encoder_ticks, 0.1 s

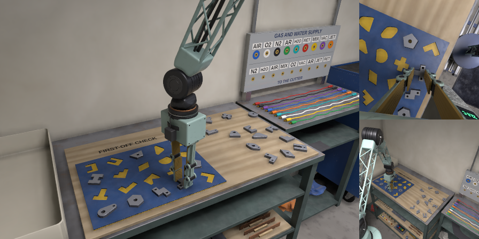R joints 64 41 113 0 27 104, 340 -634 905, 0 0 -100, -21 98 1, 37. Torso joints 154. Base. Camera 714 -21 1485, -45 -77 -45, -86 51 0
2775,2512,3332,2046,2351,3236,37,154,0,0,2048

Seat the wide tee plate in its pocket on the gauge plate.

2777,2511,3335,2056,2346,3224,47,154,0,0,2048
